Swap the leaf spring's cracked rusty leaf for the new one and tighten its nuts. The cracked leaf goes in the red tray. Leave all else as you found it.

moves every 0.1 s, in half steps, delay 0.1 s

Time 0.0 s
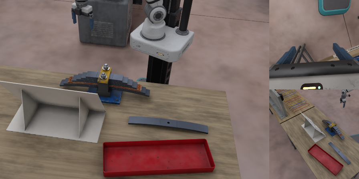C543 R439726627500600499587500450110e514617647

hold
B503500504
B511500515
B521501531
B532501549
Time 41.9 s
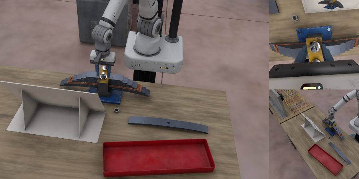C543 R475733523501600500401501513042e515618585

R500504500500498500464
R500500500500500500500
hold
hold
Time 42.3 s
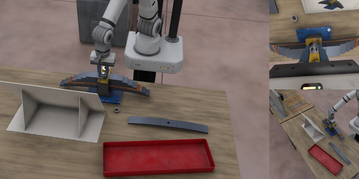C543 R475734523500600500401500513024e515618584

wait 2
R502500501500458500500
R502500501500414500500
R502500501501386498500
R502500501501382498500
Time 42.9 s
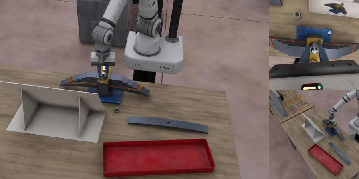C543 R475734523500600500401500486024e515618584

R500500500501380498500
R500500500501380498500
R500500500501380498500
R500500500503380499500
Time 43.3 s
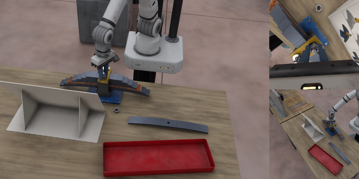C543 R475734523500600500443500418024e515618584

R500500500503378499500
R500500500503378499500
R500500500503380499500
R500500500503380499500
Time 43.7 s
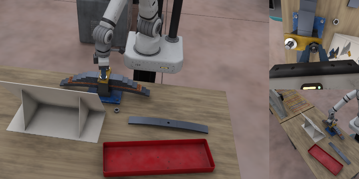C543 R475734523500600499523499403024e515618584

R500500500503380499500
R500500500503378499500
R500500500503378499500
R500500500503380499500
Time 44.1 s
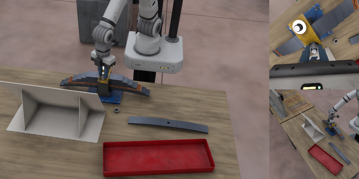C543 R475733523500600499588500452024e515618585

R500500500502380501500
R501500498502380501500
R501500498502378501500
R501500498502378501500
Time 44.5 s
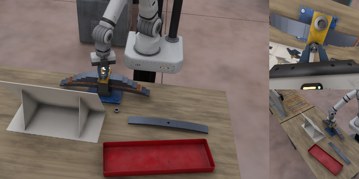C543 R475733523500600499595500532024e515618585

R501500498502380501500
R501500498502380501500
R503500499502380501500
R503500499502378501500
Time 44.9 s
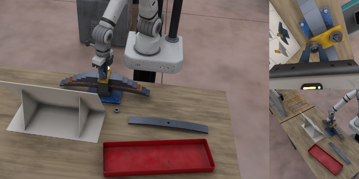C543 R475733523500600499539501592024e515618585

R502500501501378498500
R502500501501384498500
R502500501501406498500
R502500501501432498510
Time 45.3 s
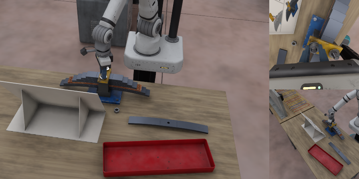C543 R475733523500600499468501595024e515618585

R502500501502462501500
hold
hold
hold
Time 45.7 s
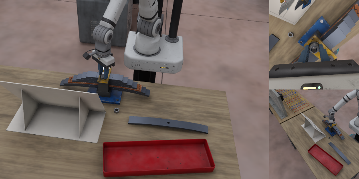C543 R475733523500600500432500573033e515618585

hold
R500500500500508500500
R500500500500546500500
R500500500500590500500
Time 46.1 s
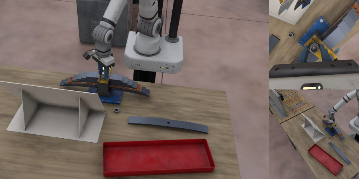C543 R475733523500600500435500576034e515618584

R500500500500614500500
R500498500500620500500
R498498499499620502500
R498500499499620502500
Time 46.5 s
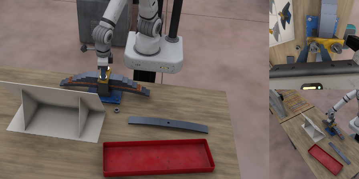C543 R475733523500600500507500600034e515618584

R500500500499620502500
R502500501500622500500
R500500500500620500500
R500500500500620500500
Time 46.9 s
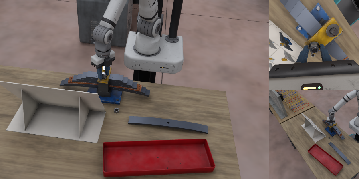C543 R475733523500600500579500562034e515618585

R500500500500620500500
R500498500500620500500
R500500500499620502500
R500500500501620503500
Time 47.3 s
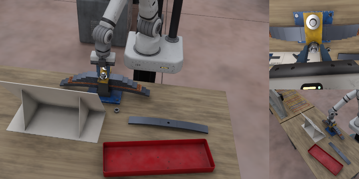C543 R475733523500600500599500484034e515618584

R502500501500620500500
R500500500500620500500
R499500502500620500500
R500500500500620500500
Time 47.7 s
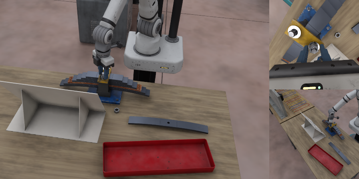C543 R475733523500600500554500416034e515618584

R500498500499620502500
R500500500499620502500
R500500500499620502500
R500500500500622500500
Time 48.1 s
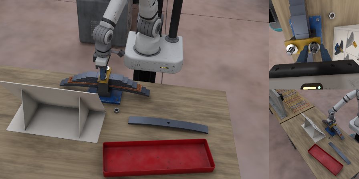C543 R475733523500600500485500401034e515618584

R500498500500622500500
R500500500500616500500
R500500500499596502500
R500500500499572502466
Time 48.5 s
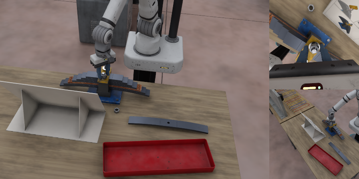C543 R475733523500600500412501452034e515618584

R500498500500544500500
R500500500500520500500
R500500500500506500500
hold
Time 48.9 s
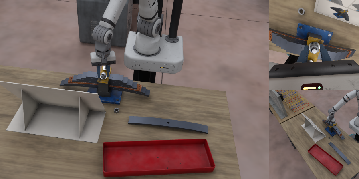C543 R475733523500600500403500477033e515618584

hold
hold
hold
R502498501500458500500
R502498501500414500500
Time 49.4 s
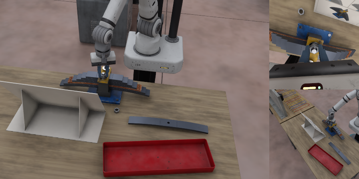C543 R475733523500600500403500477024e515618584

R500498500501390498500
R500498500501386498500
R500498500501386498500
R500498500501386498500
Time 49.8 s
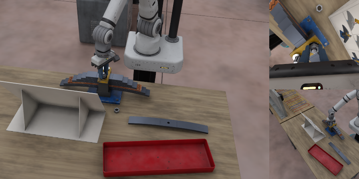C543 R475733523500600500437500423024e515618584

R500498500501386498500
R500498500501386498500
R500498500501386498500
R500498500501386498500
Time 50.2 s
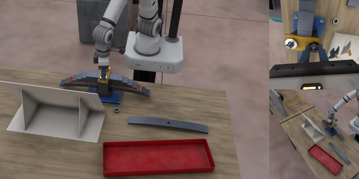C543 R475733523499600500520500402024e515618585

R500498500503386499500
R500498500503386499500
R500498500503384499500
R500498500503384499500
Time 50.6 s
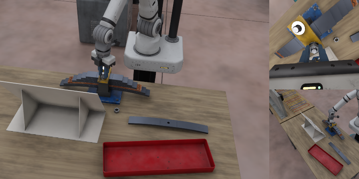C543 R475733523499600499584500445024e515618585

R501498498503386499500
R501498498503386499500
R501498498503386499500
R501498498501386498500
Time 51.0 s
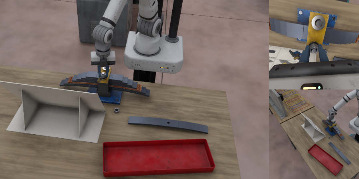C543 R475733523500600499599500512024e515618585

R501498498501386498500
R501498498501386498500
R503498499501384498500
R503498499501384498500
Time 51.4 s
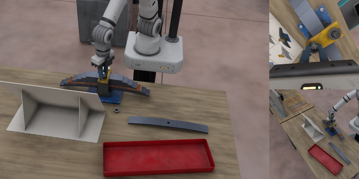C543 R475733523500600499561501579024e515618585

R503498499501386498500
R503498499501386498500
R503498499503386499500
R502498501503390499500
